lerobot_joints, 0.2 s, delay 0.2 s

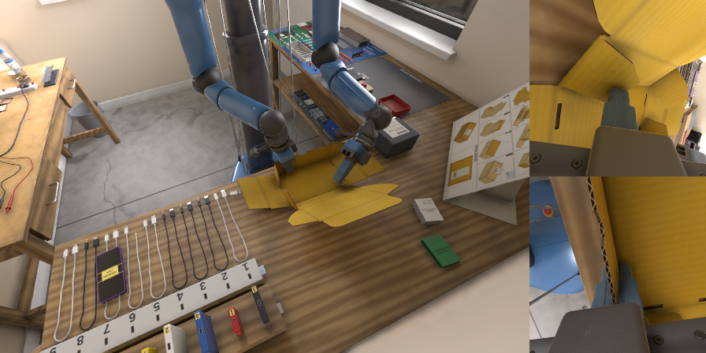R joints -21 -7 101 12 -88 -67, 377 -50 22, 2 24 -97, 100 -4 1, 7. L joints 2 2 82 52 -70 -8, 510 68 48, 31 -73 -61, -2 -65 76, 0. Torso joints 732. Base. Camera 882 -307 688, -59 19 -78, 38 92 -6
{"right_j1.pos": -21.0, "right_j2.pos": -6.6, "right_j3.pos": 100.9, "right_j4.pos": 12.3, "right_j5.pos": -88.4, "right_j6.pos": -66.5, "right_grip.pos": 8, "left_j1.pos": 2.1, "left_j2.pos": 2.3, "left_j3.pos": 81.7, "left_j4.pos": 51.7, "left_j5.pos": -70.1, "left_j6.pos": -7.6, "left_grip.pos": 0, "t1.pos": 731.9, "forward.pos": 0.0, "left.pos": 0.0, "turn_left.pos": 0.0}

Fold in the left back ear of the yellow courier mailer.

{"right_j1.pos": -20.4, "right_j2.pos": -6.5, "right_j3.pos": 99.6, "right_j4.pos": 12.9, "right_j5.pos": -87.7, "right_j6.pos": -67.1, "right_grip.pos": 0, "left_j1.pos": 7.0, "left_j2.pos": 5.8, "left_j3.pos": 80.1, "left_j4.pos": 52.0, "left_j5.pos": -80.1, "left_j6.pos": -9.1, "left_grip.pos": 0, "t1.pos": 731.3, "forward.pos": 0.0, "left.pos": 0.0, "turn_left.pos": 0.0}
